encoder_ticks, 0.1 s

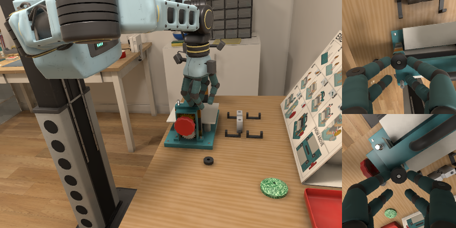R joints 103 35 -107 108 -83 78 -166, 435 -98 945, 0 0 -100, 54 84 0, 25, tips 18 -21 131, 19 20 131, -19 18 131, -19 -19 131. L joints 83 36 -86 114 -95 93 -20, 402 83 945, 0 0 -100, -13 -99 0, 23, tips 19 19 131, 19 -20 131, -19 -20 131, -19 19 131. Torso joints 693. Base. Camera 546 -757 1257, -26 85 -46, 96 24 -10
3217,2443,833,3274,1104,2935,155,25,18,-21,131,19,20,131,-19,18,131,-19,-19,131,2993,2458,1075,3347,965,3101,1824,23,19,19,131,19,-20,131,-19,-20,131,-19,19,131,693,0,0,2048

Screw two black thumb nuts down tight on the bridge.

3223,2456,826,3291,1104,2931,379,6,18,1,121,19,-13,113,-19,-13,114,-19,13,114,2997,2469,1071,3347,967,3097,1592,5,19,4,125,19,2,122,-19,1,123,-19,-2,122,693,0,0,2048
